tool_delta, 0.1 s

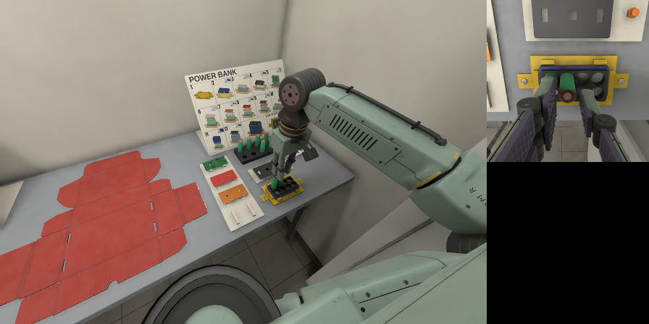R 119 393 348, 1 100 1, 89 -1 46, 23. Base. Head -22 46. Camera 489, 0 72 70, 100 0 0

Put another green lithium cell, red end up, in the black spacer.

R502501496 B500500500 E501500
